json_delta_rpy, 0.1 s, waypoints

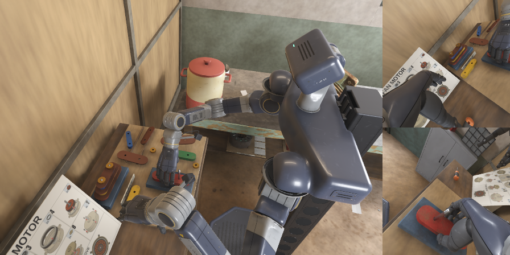R 436 59 58, 0 1 -100, -4 100 1, 38, tips 15 20 124, 21 74 125, 4 74 126, -12 72 121, -28 70 109. L 438 328 216, 0 0 -100, -94 34 0, 96, tips 15 12 123, 21 -106 124, 4 -106 125, -13 -107 122, -28 -104 102. Base. Camera 269 640 912, 12 -72 -69, -98 -20 4

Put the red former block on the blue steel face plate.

{"right": {"position": {"x": -0.2, "y": -0.1, "z": 0.2}, "rotation": {"roll": -0.2, "pitch": -0.2, "yaw": 0.0}, "grip": 0.26, "thumb": {"thumb_x": -1.1, "thumb_y": 0.1, "thumb_z": 0.0}, "index": {"index_x": 0.0, "index_y": -1.3, "index_z": -0.1}, "middle": {"middle_x": 0.0, "middle_y": -1.1, "middle_z": -0.1}, "ring": {"ring_x": 0.0, "ring_y": -1.2, "ring_z": 0.0}, "little": {"little_x": 0.1, "little_y": -0.1, "little_z": 0.0}}, "left": {"position": {"x": -0.1, "y": 0.0, "z": -0.1}}, "base": {"forward": 0.3, "left": -0.1, "turn_left": 0.0}}
